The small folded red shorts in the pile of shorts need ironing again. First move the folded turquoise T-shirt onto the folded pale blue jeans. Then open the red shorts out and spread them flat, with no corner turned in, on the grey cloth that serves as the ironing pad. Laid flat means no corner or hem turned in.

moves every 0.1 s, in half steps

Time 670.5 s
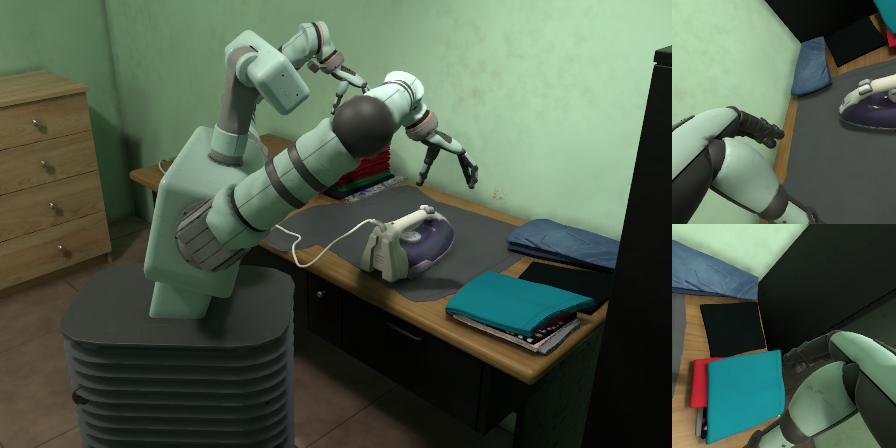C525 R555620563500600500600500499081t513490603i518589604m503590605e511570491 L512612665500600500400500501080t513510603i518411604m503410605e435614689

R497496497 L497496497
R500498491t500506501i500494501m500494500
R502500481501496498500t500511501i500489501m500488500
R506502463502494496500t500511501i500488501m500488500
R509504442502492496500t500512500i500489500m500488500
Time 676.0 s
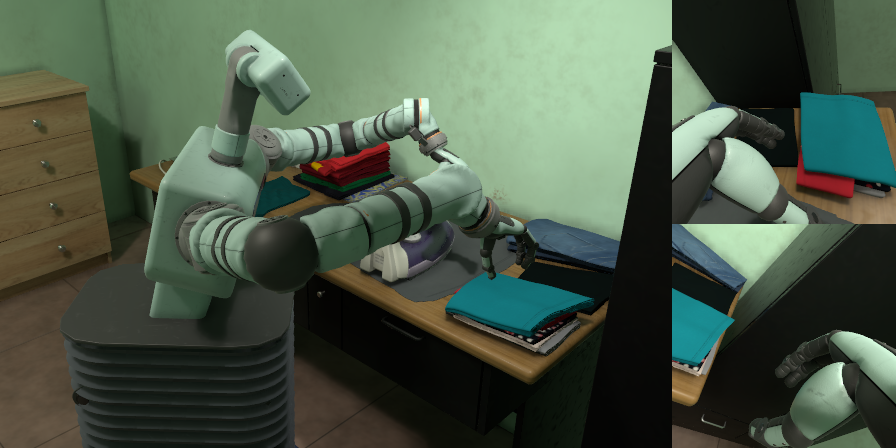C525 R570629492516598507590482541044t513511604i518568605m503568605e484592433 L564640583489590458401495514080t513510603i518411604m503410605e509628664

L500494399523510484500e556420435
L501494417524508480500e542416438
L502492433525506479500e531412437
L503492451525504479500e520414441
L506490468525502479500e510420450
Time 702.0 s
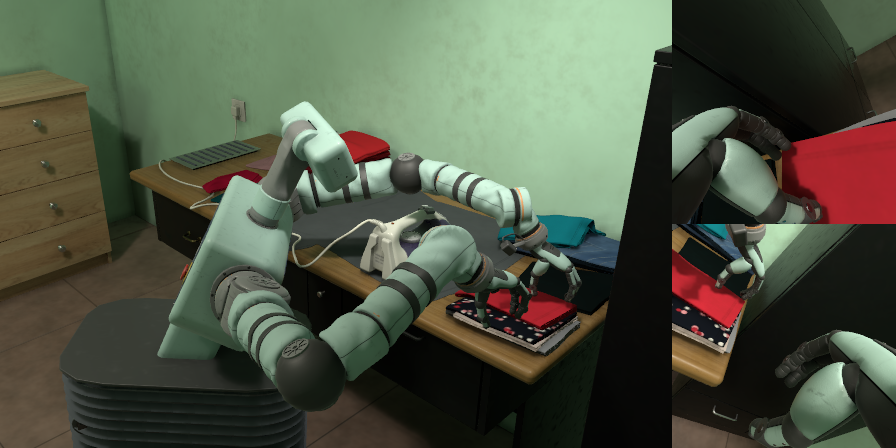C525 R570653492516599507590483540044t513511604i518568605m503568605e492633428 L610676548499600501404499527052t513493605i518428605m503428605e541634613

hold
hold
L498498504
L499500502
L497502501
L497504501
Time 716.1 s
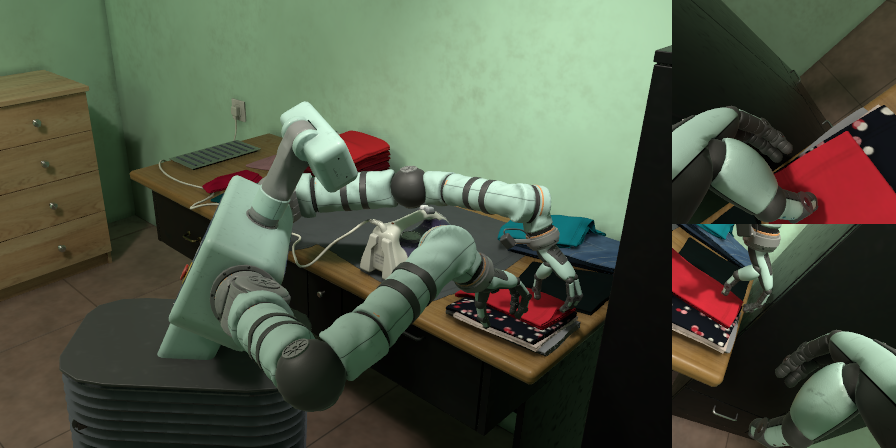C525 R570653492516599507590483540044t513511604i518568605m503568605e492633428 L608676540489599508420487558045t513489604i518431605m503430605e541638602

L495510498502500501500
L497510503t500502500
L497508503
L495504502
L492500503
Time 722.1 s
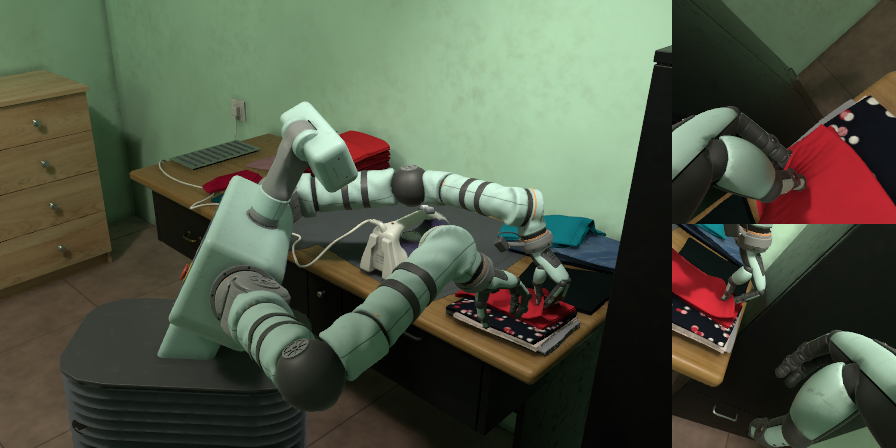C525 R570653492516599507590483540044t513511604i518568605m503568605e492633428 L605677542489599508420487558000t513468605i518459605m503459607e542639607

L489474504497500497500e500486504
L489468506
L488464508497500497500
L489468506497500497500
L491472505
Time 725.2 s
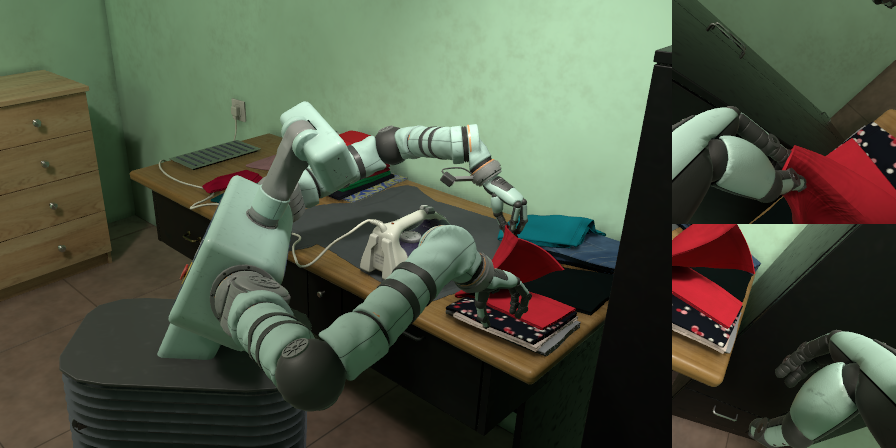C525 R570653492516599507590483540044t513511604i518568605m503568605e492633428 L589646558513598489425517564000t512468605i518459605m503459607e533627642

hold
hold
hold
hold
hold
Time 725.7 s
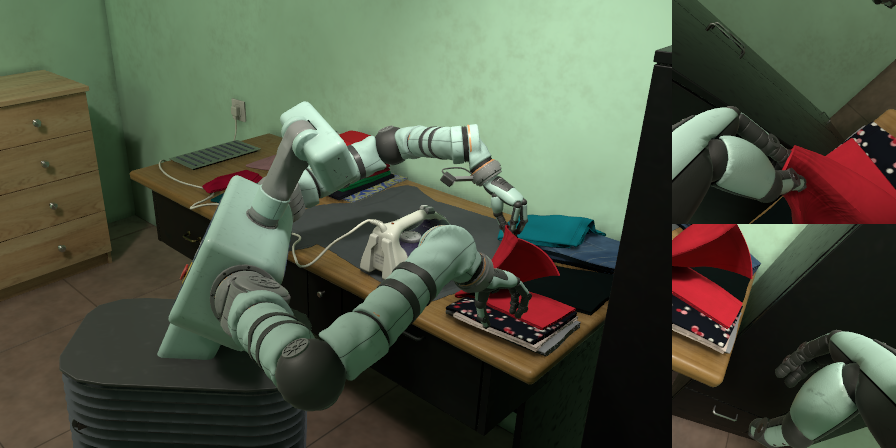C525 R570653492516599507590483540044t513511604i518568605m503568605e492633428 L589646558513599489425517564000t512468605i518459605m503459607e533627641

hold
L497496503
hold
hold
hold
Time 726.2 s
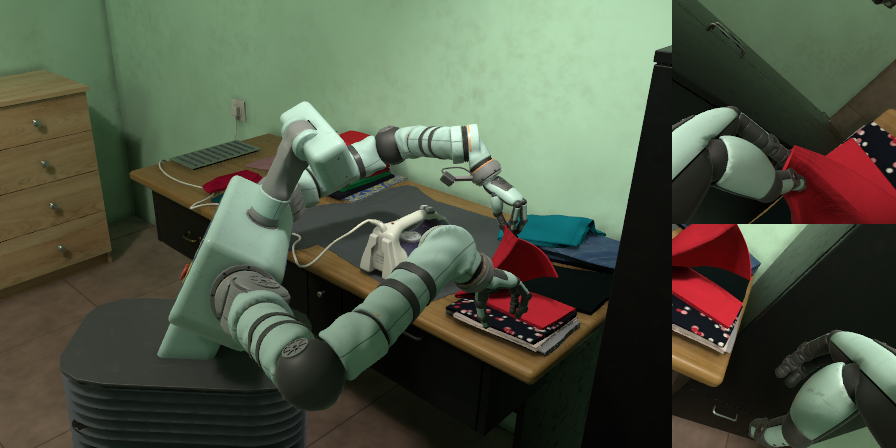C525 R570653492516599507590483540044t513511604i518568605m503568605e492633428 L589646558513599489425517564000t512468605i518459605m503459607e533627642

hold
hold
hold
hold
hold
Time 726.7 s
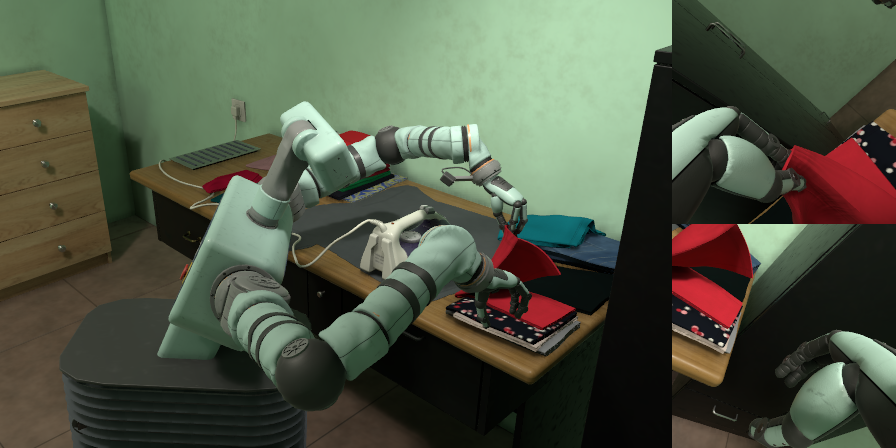C525 R570653492516599507590483540044t513511604i518568605m503568605e492633428 L589646558513599489425517564000t512468605i518459605m503459607e533627642

hold
hold
hold
hold
hold
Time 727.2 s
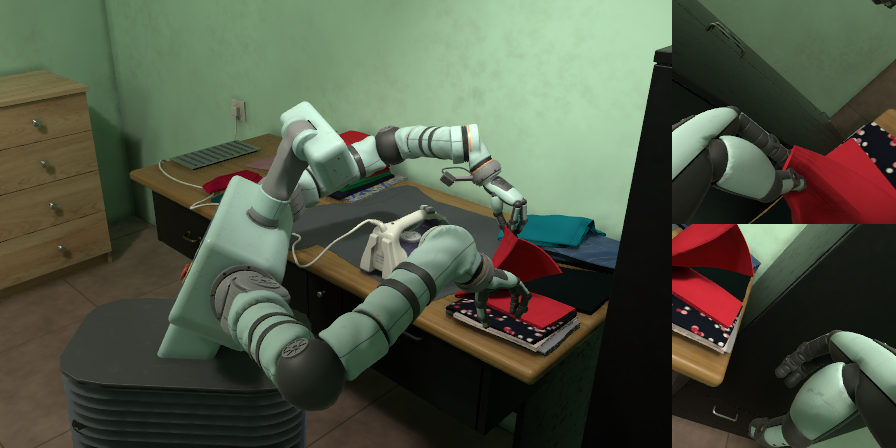C525 R570653492516599507590483540044t513511604i518568605m503568605e492633428 L589646558513599489425517564000t512468605i518459605m503459607e533627642

hold
hold
hold
hold
hold
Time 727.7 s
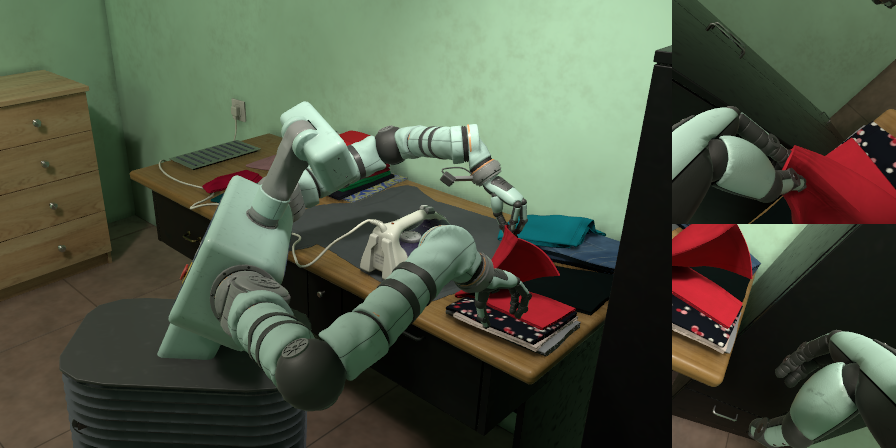C525 R570653492516599507590483540044t513511604i518568605m503568605e492633428 L589646558513599489425517564000t512468605i518459605m503459607e533627642

hold
hold
hold
hold
hold
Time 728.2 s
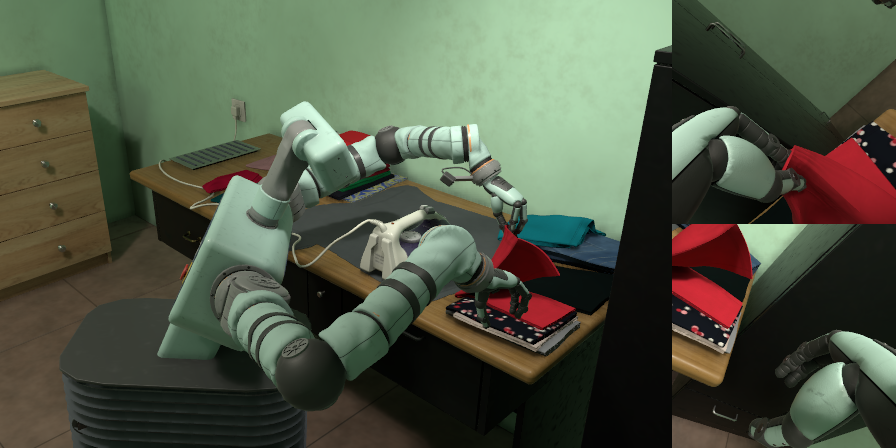C525 R570653492516599507590483540044t513511604i518568605m503568605e492633428 L589646558513599489425517564000t512468605i518459605m503459607e533627642

hold
R504496506504500500500t500502500i500498500m500499500
R510496511508500502500t500505500i500495500m500495500
R519498520516500503500
R529498529522500504500t500504500i500496500m500496500
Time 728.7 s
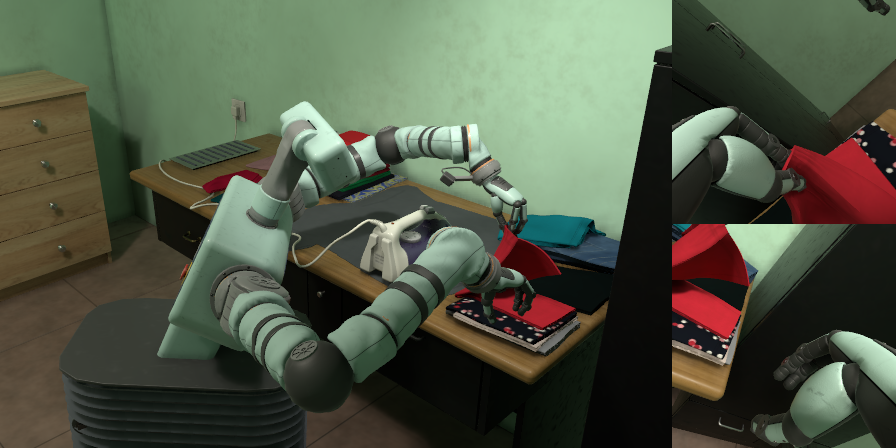C525 R574653495514598516590481539036t513515604i518563605m504563605e494634429 L589646558513599489425517564000t512468605i518459605m503459607e533627642

R537496535528500506500t500504500i500497500m500499500
R541496541532500506500t501515497i500491498m500496499
R544498542534500507500t500502500i500498500m500499500
R544498542534500507500t500510498i500493498m500496499
R544498542535500505500t499493501i500504501m500501501
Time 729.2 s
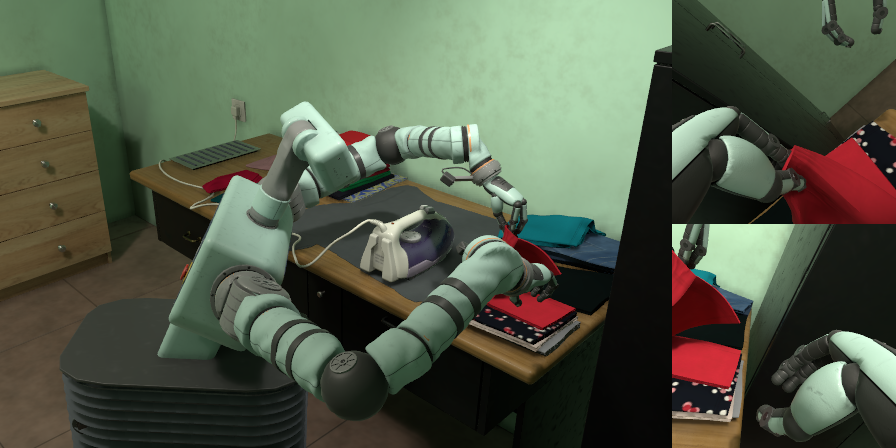C525 R586652507507589545592476532022t513524603i518556604m504560604e506641433 L589646558513599489425517564000t512468605i518459605m503459607e533627642

R544500542535500505500t499494501
R544500542535502505500
R544498542535502505500
R543498542535500505500i500501500
R543500542534500507500
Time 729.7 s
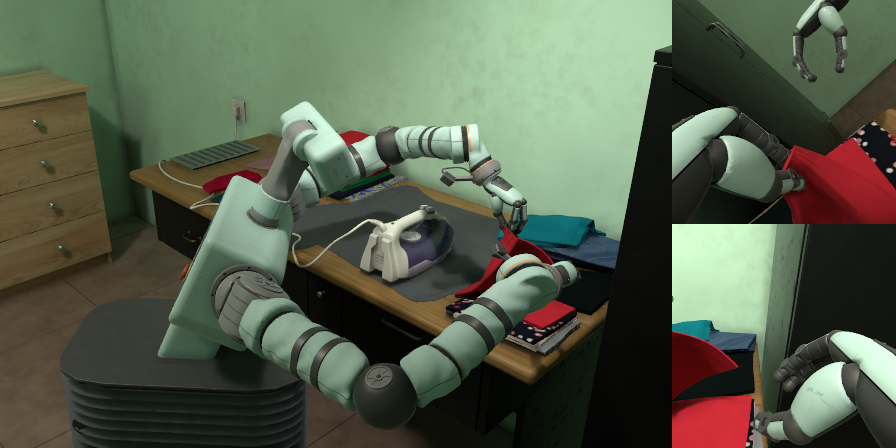C525 R599652519502569572593473524032t512517604i518561605m504562605e517652441 L589646558513599489425517564000t512468605i518459605m503459607e533627642

R544500542534502507500
R544500544532502506500
R537502543531500505500
R530506545529500504500
R519508546525500503500
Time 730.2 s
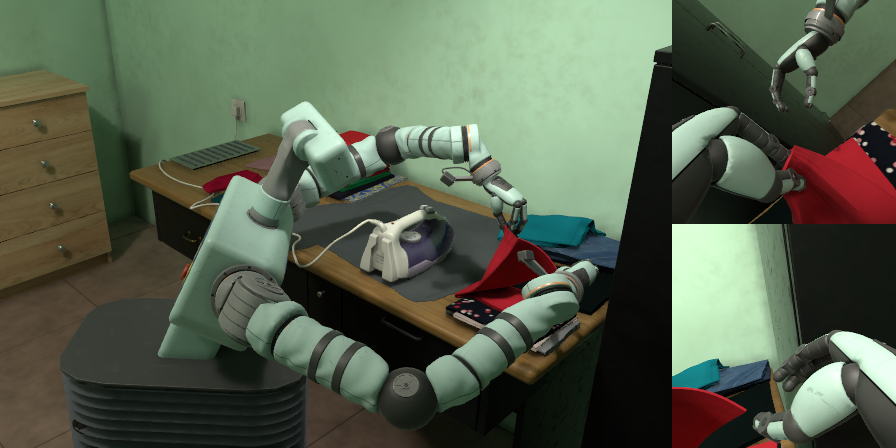C525 R610653531498546589595473516032t512517604i518562605m504562605e527663453 L589646558513599489425517564000t512468605i518459605m503459607e533627642

R508510545521500503500
R501512542514500502500
R494512537509498500500
R492508527504498500500
R493504516
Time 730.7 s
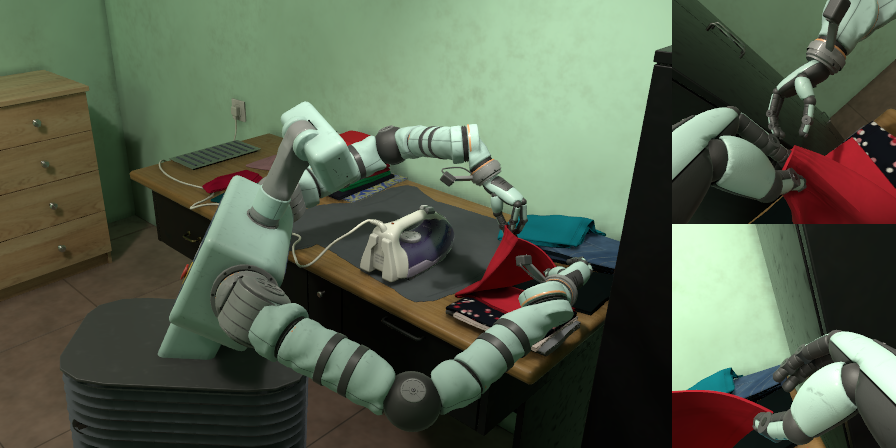C525 R610657541497536593595473514032t512517604i518562605m504562605e529670460 L589646558513599489425517564000t512468605i518459605m503459607e533627642

R494500508
hold
hold
R498498504t500502500i500498500m500498500
R498496508t501506499i500497499
R498496514t500502500i500498500
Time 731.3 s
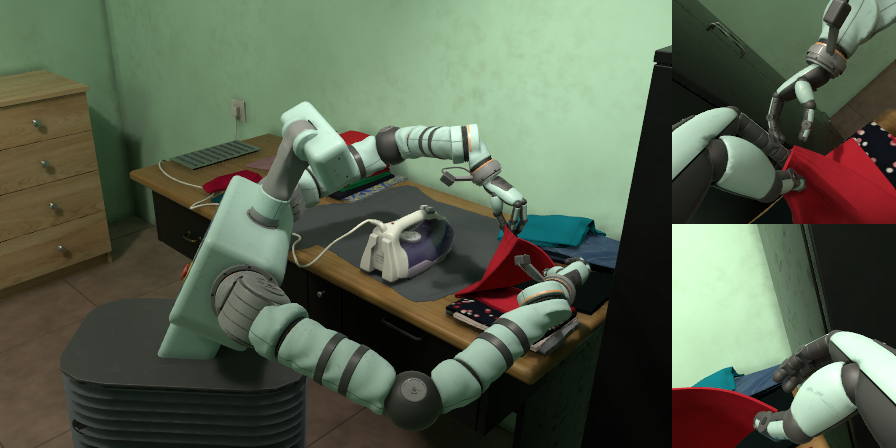C525 R610657542497536593595473514029t513519604i518560605m504560605e529670461 L589646558513599489425517564000t512468605i518459605m503459607e533627642

R498496519t501506499i500496499m500498499
R497498521t500499501i500500501m500499500
R496500522
R495504524
R494506523i500501500m500501500
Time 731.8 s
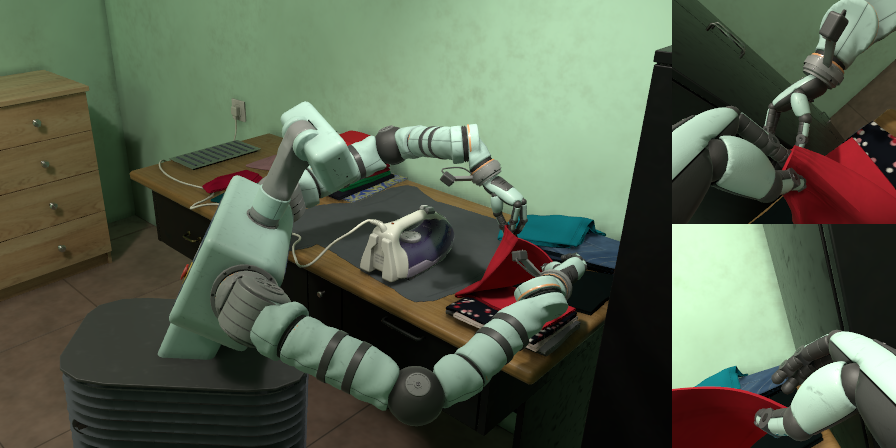C525 R610658548497537593595473514027t513520605i518559606m504559605e531670463 L589646558513599489425517564000t512468605i518459605m503459607e533627642

R493504521t500499500
R493502516
R493502510
R495500506
R496498505
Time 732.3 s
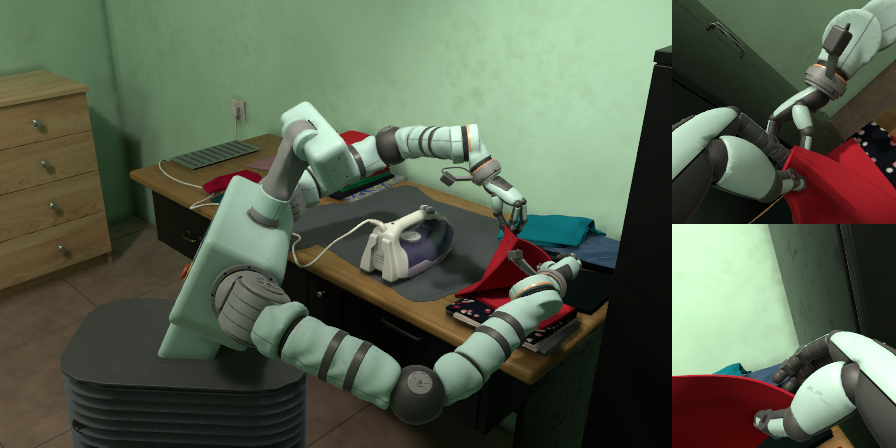C525 R609660552497537593595473514029t513519605i518560605m504560605e531671465 L589646558513599489425517564000t512468605i518459605m503459607e533627642

hold
hold
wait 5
Rt500506500i500495500m500495500
hold
Rt500506500i500494500m500495500
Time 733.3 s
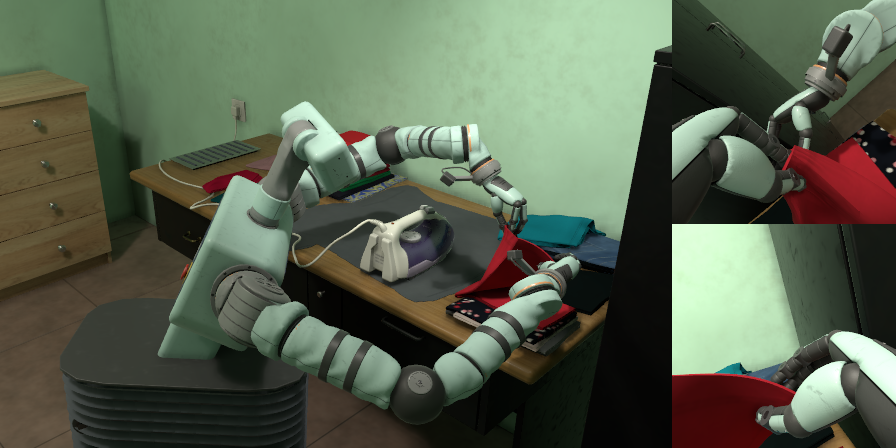C525 R609660552497537593595473514020t513523605i518556606m504556605e532671465 L589646558513599489425517564000t512468605i518459605m503459607e533627642

Rt500505500i500494500m500495500
Rt500505500i500494500m500495500
Rt500505500i500494500m500495500
Rt500506500i500494500m500495500
Rt500506500i500494500m500495500
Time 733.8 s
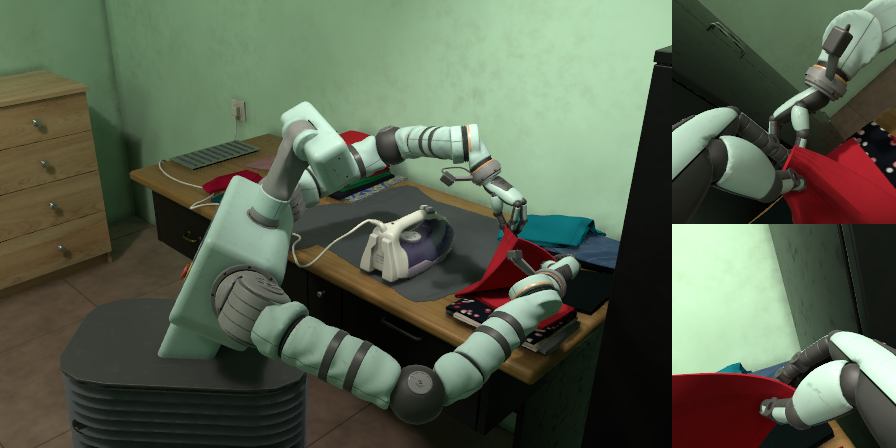C525 R609660552497537593595473514005t513530605i518548606m504549605e532671465 L589646558513599489425517564000t512468605i518459605m503459607e533627642

Rt500506500i500494500m500495500
Rt500506500i500493499m500495500
Rt500508499i500492498m500495500
Rm500494500
Rt500505498i499496499m500493499
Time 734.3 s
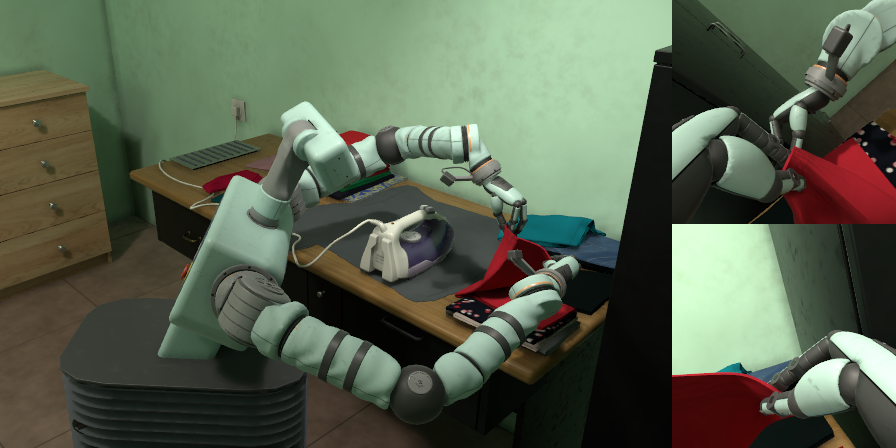C525 R609660552497537593595473514000t513531606i519544606m503544607e532671465 L589646558513599489425517564000t512468605i518459605m503459607e533627642

Rt500514496i498491497m500496498
Rt503531487i497480491m501491494
Rt506545474i496471483m501487491
Rt507548468i496468479m501485489
hold
hold
Rm501485490
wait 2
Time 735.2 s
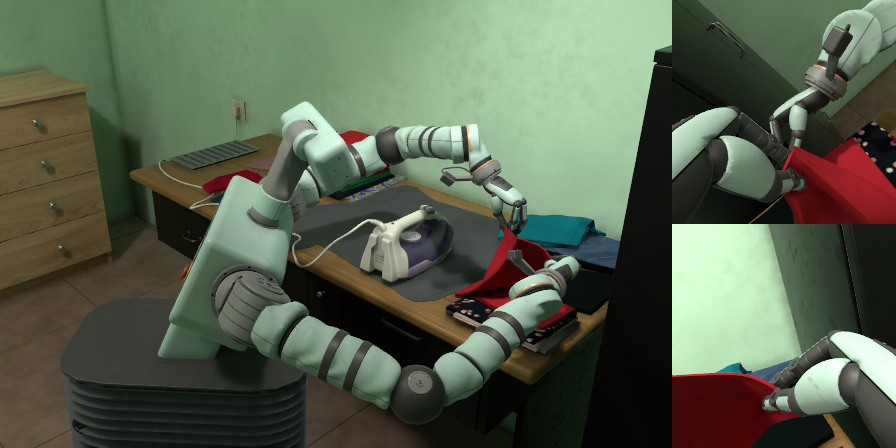C525 R609660552497537593595473514000t512535606i518544606m503543606e532671465 L589646558513599489425517564000t512468605i518459605m503459607e533627642

hold
hold
R494490499498502499500 L499494502498496499500
R491482496494502499500 L501492507498492499500
R485472493487504500500 L500488513498486499500
R483464490482506501500 L501484516497480501500e494488504
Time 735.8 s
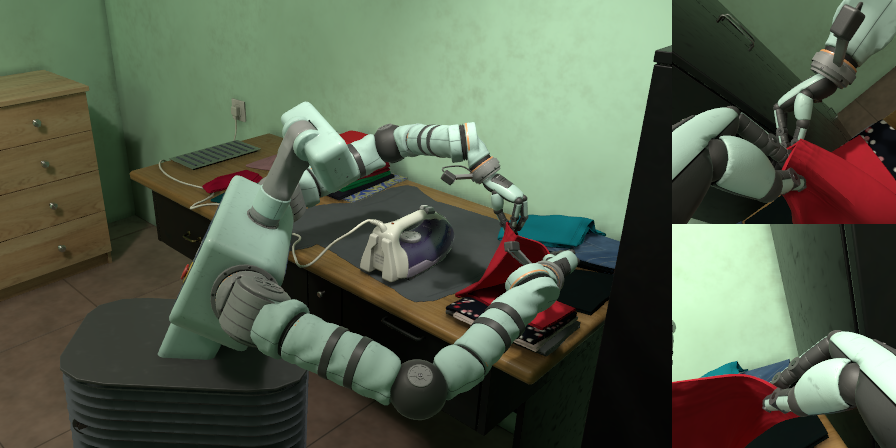C525 R607656551499543590595474514000t513535606i518544606m503543606e531666462 L589645560514598489420518558000t512468605i518459605m503459607e532626642

R480458486478506499500 L503480521496474500500e491482505
R478452486474508499500 L506478525496470500500
R476448485473508501500 L506478525496470500500
R476452485473508501500 L504480526496468500500
R479452484472508498500 L505478527496468498500
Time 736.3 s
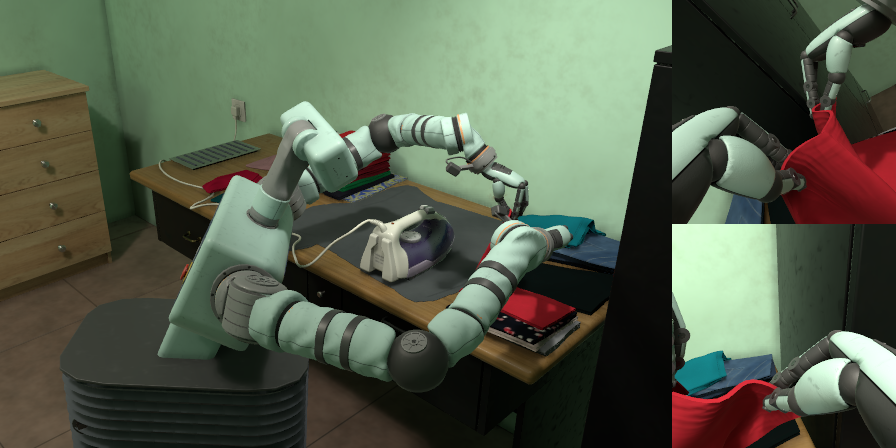C525 R602645546505563577596477512000t513535605i518544606m503542605e530649457 L592640567517598489407520532000t513468605i518459605m503459607e529620644

R479450484472508498500 L506478525496470498500
R480454486476508500500 L505480522496472500500
R483462490479506502500t507545469 L502484519496476500500
R488472492485504500500 L500488513498484499500
R491482496491504500500 L500492509498490499500
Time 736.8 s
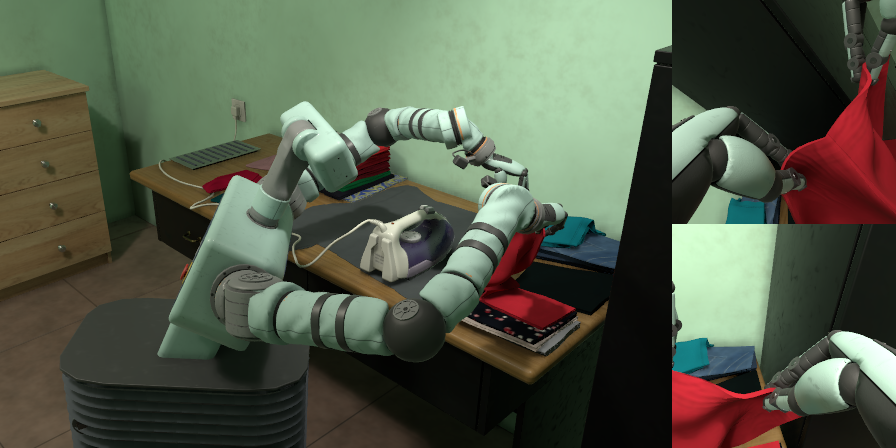C525 R599636542509576564597479511000t513535605i518544606m503542605e528635457 L593636572520597489403521511000t513468605i518459605m503459607e527616644

R495490498496502500500 L500494504
hold
hold
hold
hold
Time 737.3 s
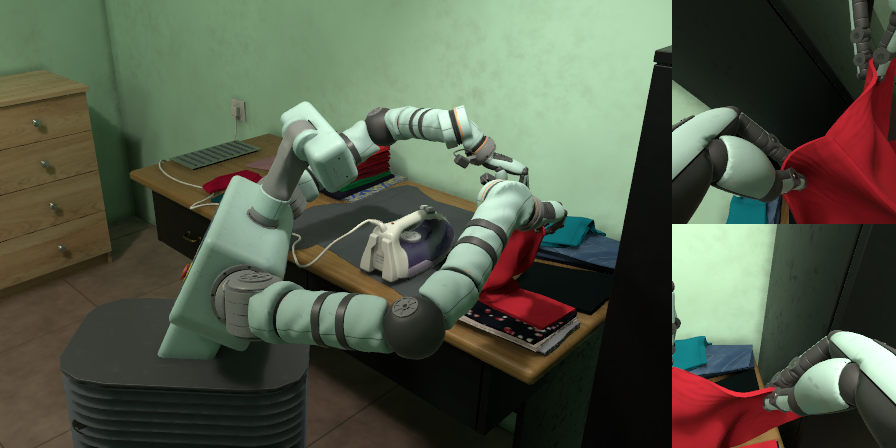C525 R598636542510577563597479511000t513535605i518544606m503542605e528634457 L594636572520597489403521510000t513468605i518459605m503459607e527616644

hold
L496496498
L497498497
hold
hold
L497496501
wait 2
R496496500 L497494501
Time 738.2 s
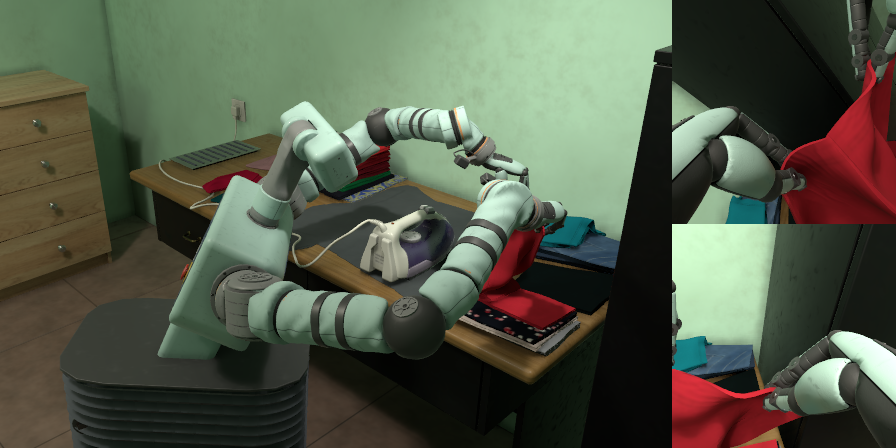C525 R598636542510577563597479511000t513535605i518544606m503542605e528634457 L594636572520597489403521510000t513468605i518459605m503459607e527616644

R496488500e498490504 L496488500
R495474502e495478506 L494476499e499488493
R493464501e491470509 L491464500501500498500e497478492
R491458500499500497500e489462510 L493458501e493470490
R494452499e486454511 L495452502e492464490
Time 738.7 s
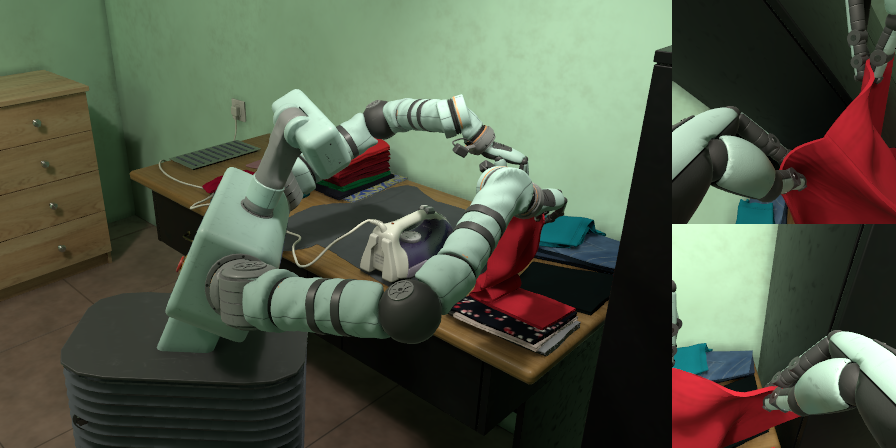C525 R597628542510577563597478511000t513535605i518544606m503542605e525626458 L593628572521597489403522510000t513468605i518459605m503459607e525610643

R496448500e489452515 L496450500e492462488
R497450501e488452517 L498450499e491462487
R498452499e488452517 L498452499499498497500e491462487
R498454499e486452516 L497452501e490460489
R497454501e488452517 L497452501e490460489
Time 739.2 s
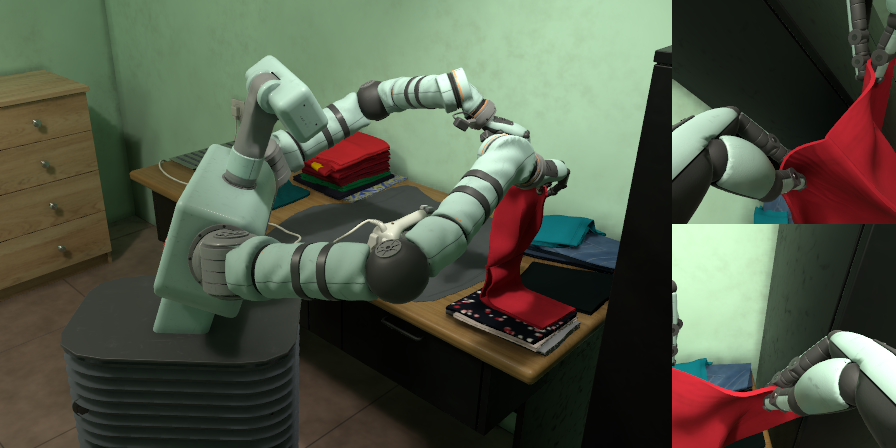C525 R597615542510577563597478511000t513535605i518544606m503542605e521612461 L592615572522597489403523509000t513468605i518459605m503459607e521598640

R497458501e489456515 L497458501e491464487
R497466501e492464514 L499466502e494472489
R500466500e492466514 L500466500e494472489
R500464500e491464516 L498466499e493468490
R496462500e491460516 L496462500e492466488
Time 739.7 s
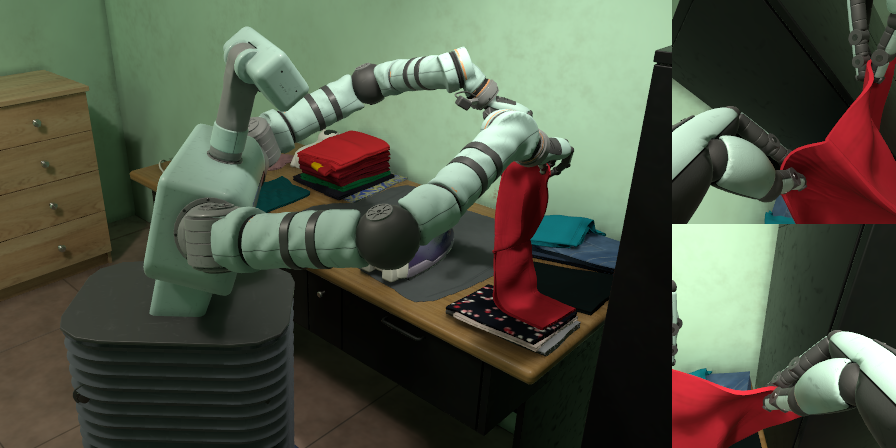C525 R597605542510577563597478511000t513535605i518544606m503542605e518600464 L593605572521597489403522509000t513468605i518459605m503459607e518587638

R496462500e491462516 L496460500e492468488
R497462501e492462518 L497460501e495470487
R500460500e492460518 L499460502500500500500e493466486
R497462501e493464516 L498462499e494468484
R498468499e493470515 L497468501e495476487
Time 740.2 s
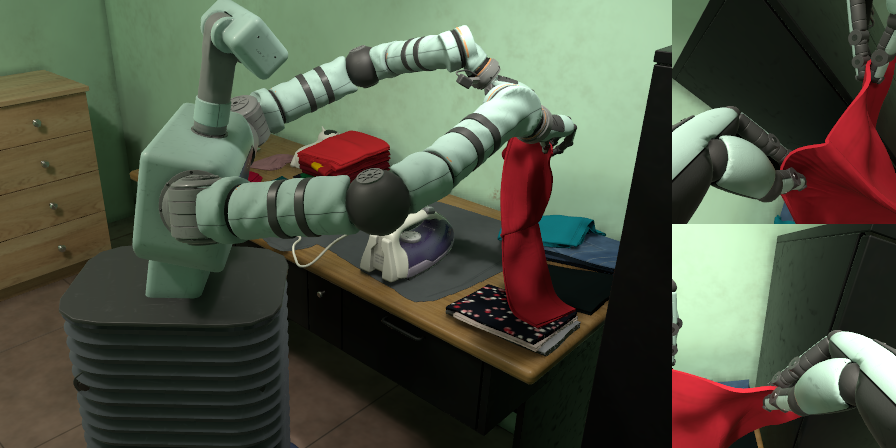C525 R597595542510577563597478511000t513535605i518544606m503542605e515588467 L592595572521597489403522509000t513468605i518459605m503459607e515577636

R498468499e493470515 L497468501e495476487
R497466501i495467479e494470517 L498468499e496474485
R497464501e493466519 L498464499500500500500e494472484
R497460501e493460521 L497458501e494468484
R497460501e493460521 L497458501e494468484
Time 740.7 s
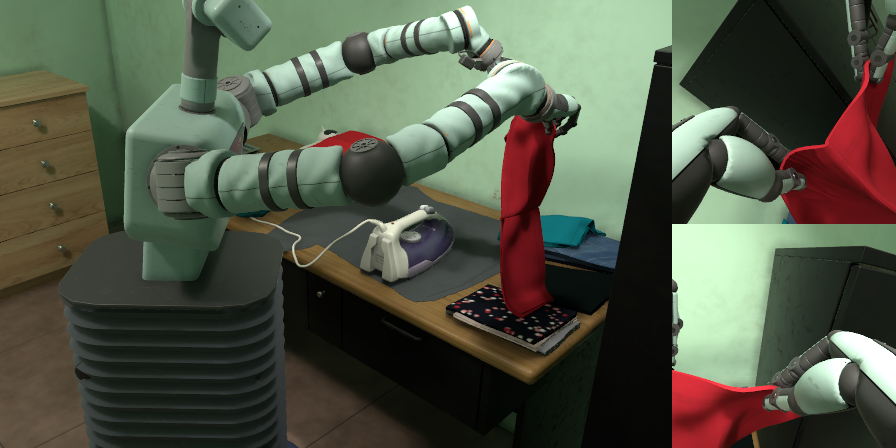C525 R598586542510577563597478511000t513535605i519544606m503542605e512578470 L593586572521597489403522509000t513468605i518459605m503459607e513569633

R497462501e493462521 L497462501e494470484
R498458499e493458521 L500458500e495468482
R498458499e494458523 L500456500500500500500e494468480
R498460499e494460523 L497460501e495470482
R498466499e494462522 L497466501e496472485
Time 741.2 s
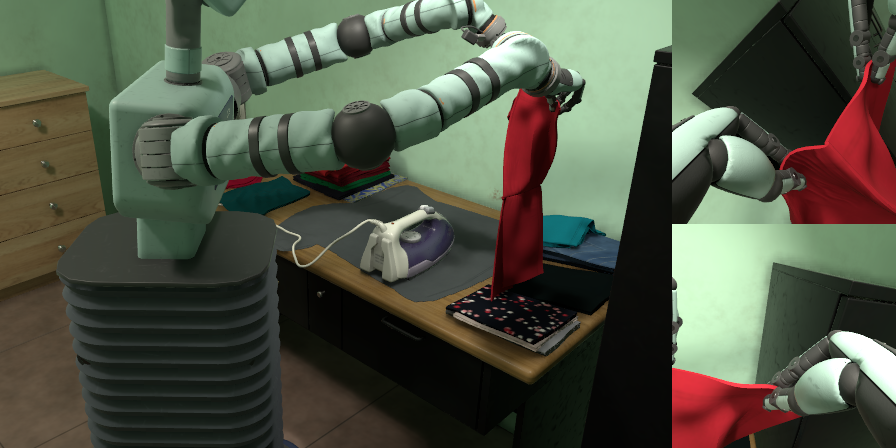C525 R598575542510577563597478511000t513535605i519544606m503542605e509566475 L593575572520597489403522510000t513468605i518459605m503459607e511559630

R497474501500500500500e496468518 L500474500500500500500e498480486
R499484502e501480518 L499484502e501492487
R500492500499502502500 Le503504488
L500496500500500500500
R497494501500500500500
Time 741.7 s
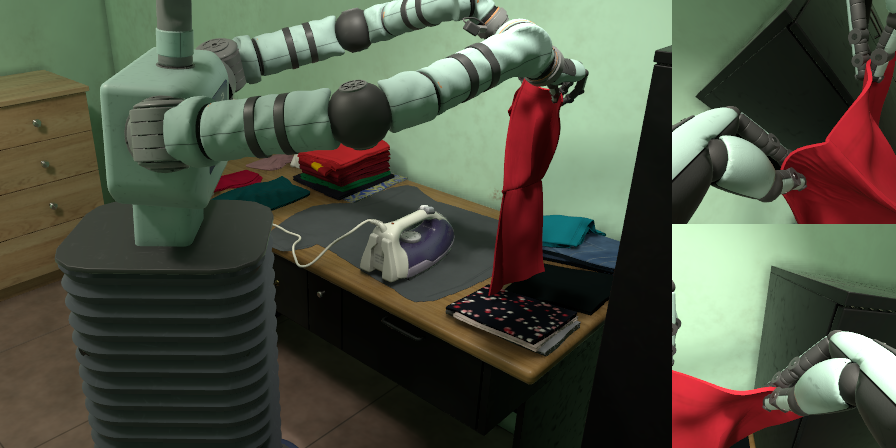C525 R599572542510577563597479511000t513535605i519544606m503542605e509561477 L594573572520597489403521510000t513468605i518459605m503459607e510557628

hold
R494494499
hold
hold
hold
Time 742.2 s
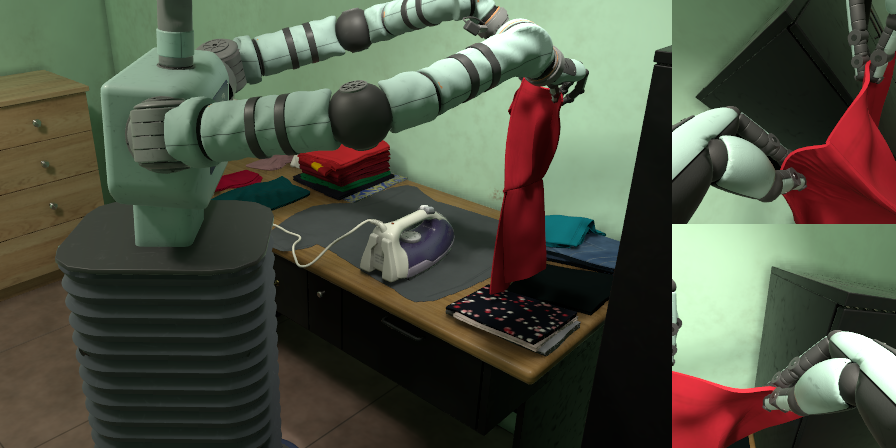C525 R599572542510577563597479511000t513535605i519544606m503542605e509561477 L594572572520597489403521510000t513468605i518459605m503459607e510557628

hold
hold
hold
hold
hold
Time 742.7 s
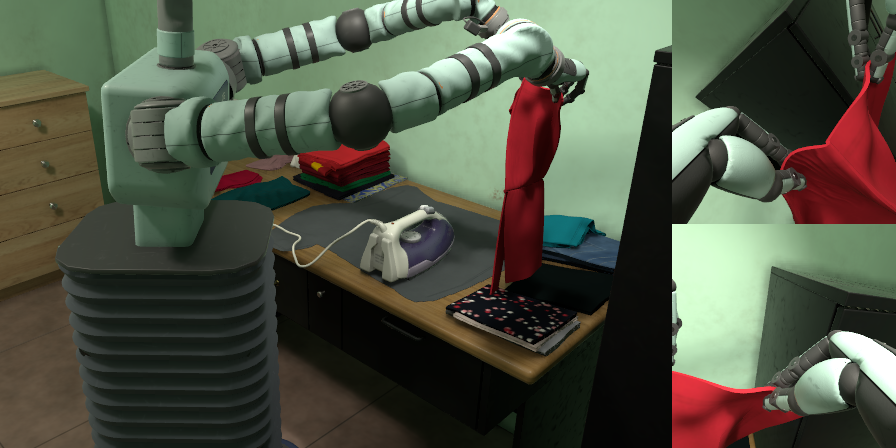C525 R599572542510577563597479511000t513535605i519544606m503542605e509561477 L594572572520597489403521510000t513468605i518459605m503459607e510557628

hold
hold
hold
hold
hold
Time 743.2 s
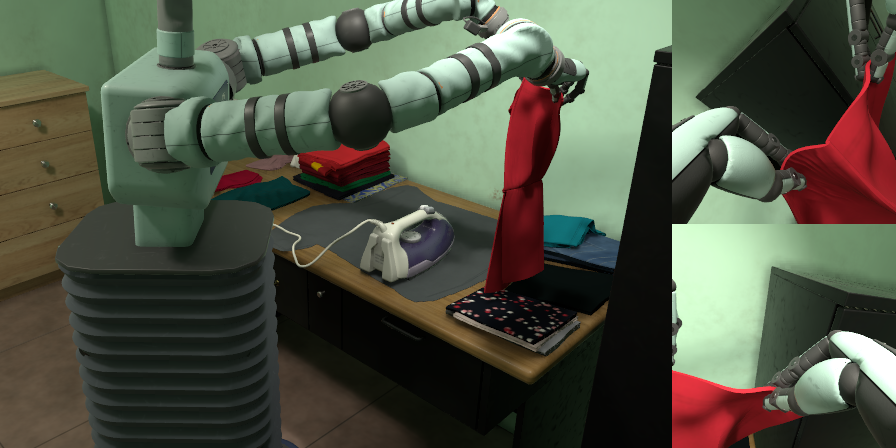C525 R599572542510577563597479511000t513535605i519544606m503542605e509561477 L594572572520597489403521510000t513468605i518459605m503459607e510557628

hold
hold
hold
hold
hold
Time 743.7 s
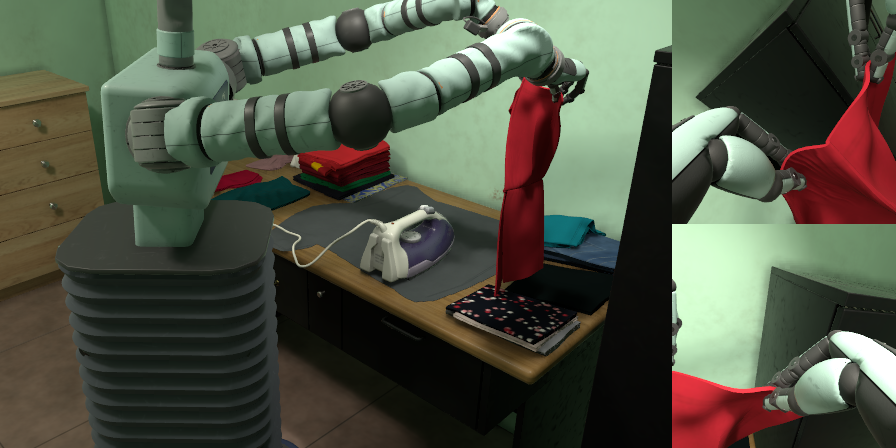C525 R599572542510577563597479511000t513535605i519544606m503542605e509561477 L594572572520597489403521510000t513468605i518459605m503459607e510557628

hold
hold
hold
hold
hold
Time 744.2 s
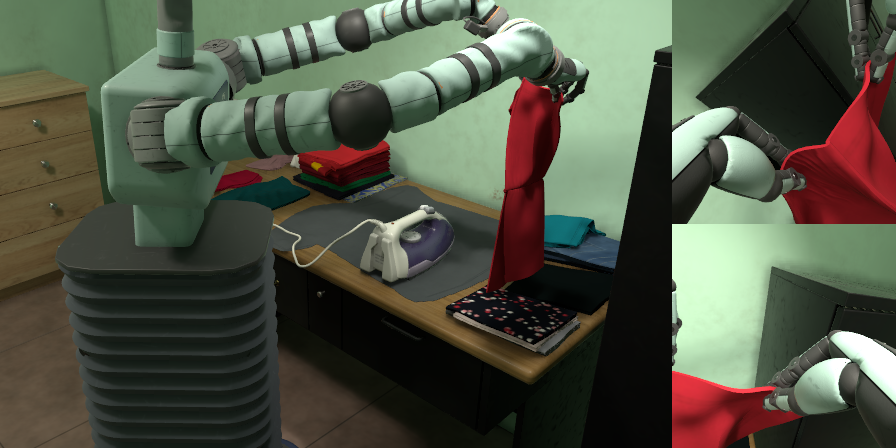C525 R599572542510577563597479511000t513535605i519544606m503542605e509561477 L594572572520597489403521510000t513468605i518459605m503459607e510557628

hold
hold
hold
hold
hold
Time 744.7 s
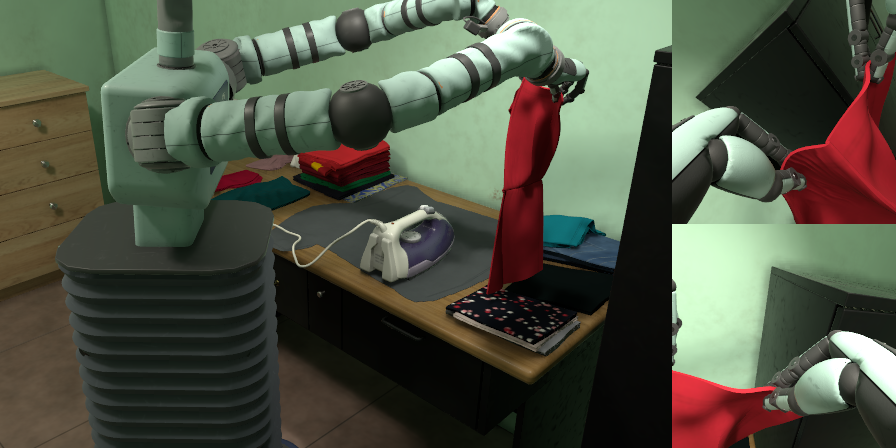C525 R599572542510577563597479511000t513535605i519544606m503542605e509561477 L594572572520597489403521510000t513468605i518459605m503459607e510557628

hold
Ri495467479
hold
hold
hold
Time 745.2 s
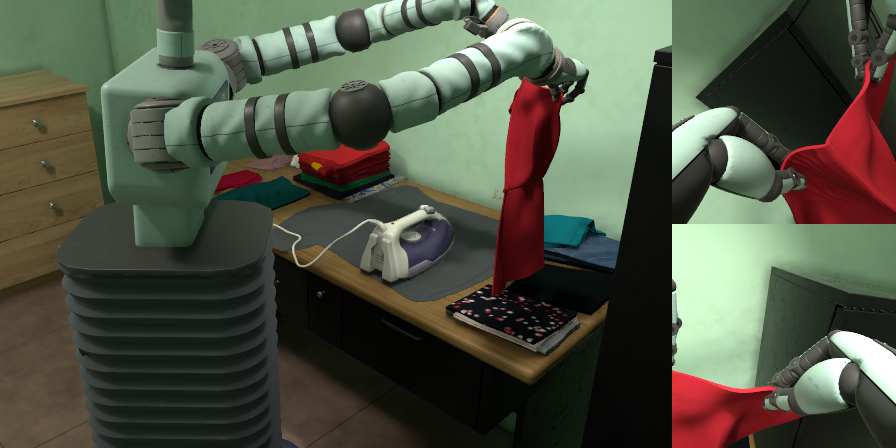C525 R599572542510577563597479511000t513535605i518544606m503542605e509561477 L594572572520597489403521510000t513468605i518459605m503459607e510557628

hold
hold
hold
hold
hold
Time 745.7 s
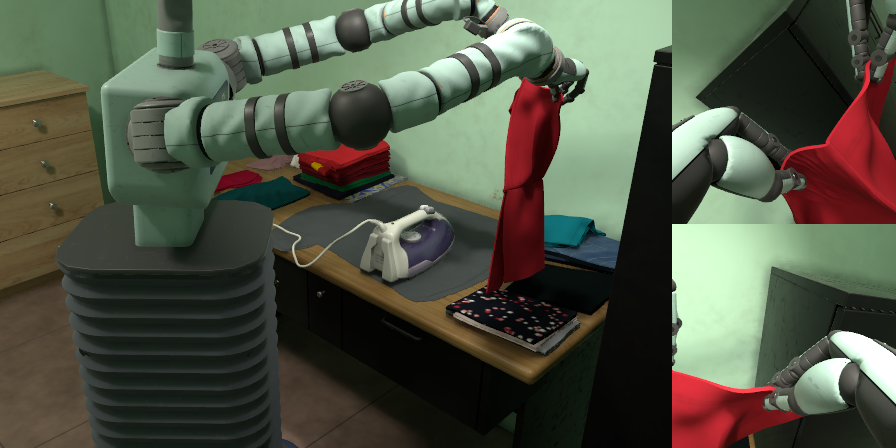C525 R599572542510577563597479511000t513535605i518544606m503542605e509561477 L594572572520597489403521510000t513468605i518459605m503459607e510557628

hold
R496496500
hold
hold
hold
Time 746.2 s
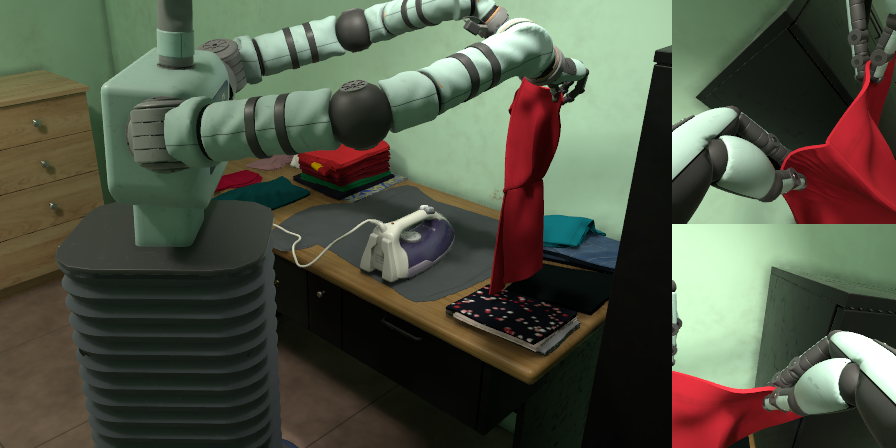C525 R599572542510577563597479511000t513535605i518544606m503542605e509561477 L594572572520597489403521510000t513468605i518459605m503459607e510557628

hold
hold
hold
hold
hold
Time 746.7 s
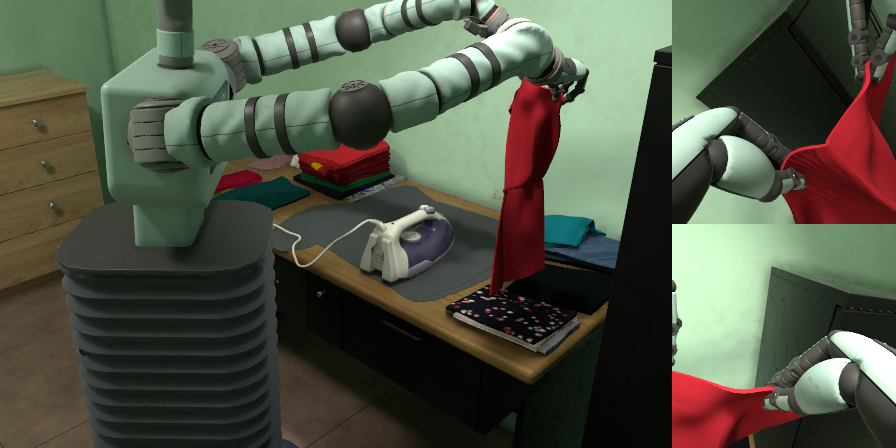C525 R599572542510577563597479511000t513535605i518544606m503542605e509561477 L594572572520597489403521510000t513468605i518459605m503459607e510557628

hold
hold
hold
hold
hold
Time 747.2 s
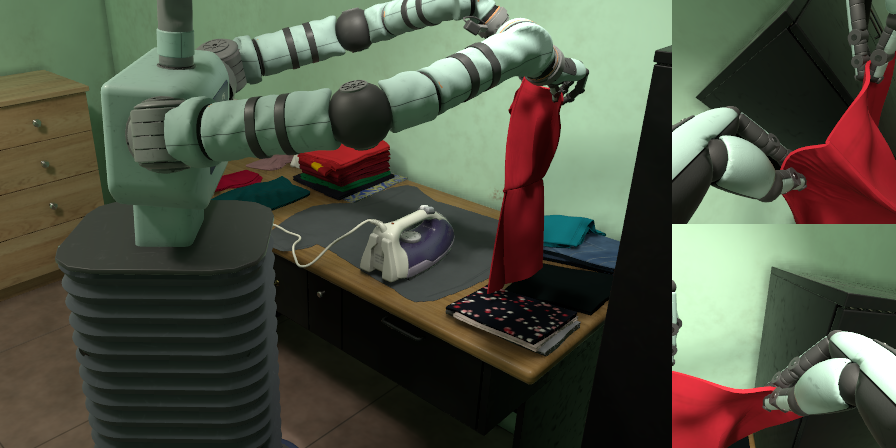C525 R599572542510577563597479511000t513535605i518544606m503542605e509561477 L594572572520597489403521510000t513468605i518459605m503459607e510557628

hold
hold
hold
hold
hold
